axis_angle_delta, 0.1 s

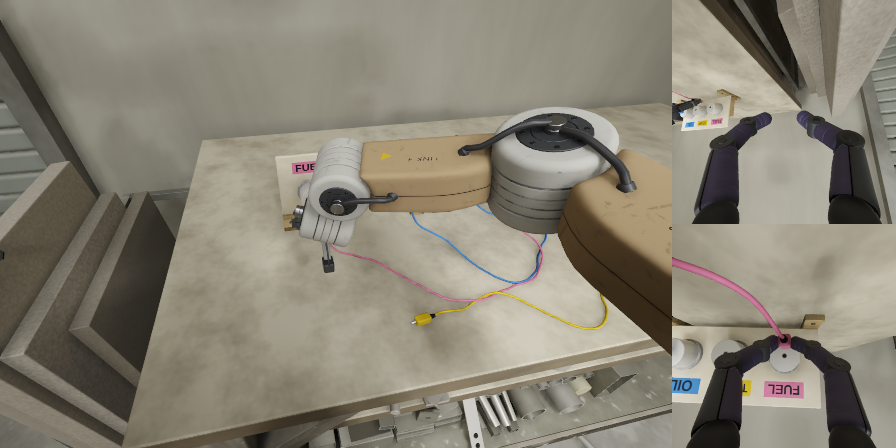R 603 -79 68, 76 -4 -65, 5 100 0, 9, tips 0 -12 146, 0 13 146. L 456 362 209, 71 -27 -65, 35 94 -1, 29, tips 0 23 146, 0 -22 147. Base. Head -11 40. Camera 102 -14 489, 75 -15 -65, -20 -98 0

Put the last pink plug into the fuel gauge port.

right position: 1.1 -0.1 0.9; rotation: 0.40 -0.04 -0.92 1.1; gripper: 0.0; thumb: 0.0 1.3 -0.6; index: 0.0 -2.3 -1.1
left position: 0.0 0.0 0.0; gripper: 2.9; thumb: 0.0 0.0 0.0; index: 0.0 0.0 -0.1
